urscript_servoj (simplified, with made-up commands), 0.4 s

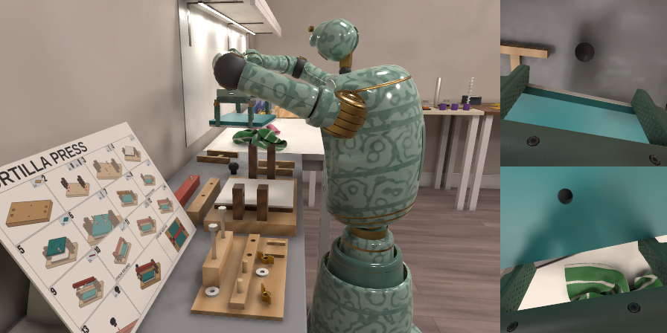R joints 128 40 -97 107 -111 119 116, 477 -181 184, 0 -6 -100, 100 0 0, 110. L joints 125 16 -93 93 -109 118 127, 478 40 182, -1 7 -100, 100 0 -1, 110. Torso joints 228. Base. Camera 51 1201 397, 29 -91 -29, -95 -30 -1
right: servoj([2.2426, 0.6929, -1.6952, 1.8604, -1.9334, 2.0817, 2.0200])
right: rq_move(0)
left: servoj([2.1822, 0.2787, -1.6262, 1.6212, -1.9016, 2.0597, 2.2131])
left: rq_move(0)
set_torso([0.228])
set_base([0.000, 0.000, 0.0000])

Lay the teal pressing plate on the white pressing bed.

right: servoj([2.2362, 0.6813, -1.6778, 1.8588, -1.9204, 2.0697, 2.0284])
right: rq_move(1)
left: servoj([2.1779, 0.2658, -1.6103, 1.6139, -1.8977, 2.0465, 2.2244])
set_base([0.000, 0.000, 0.0352])
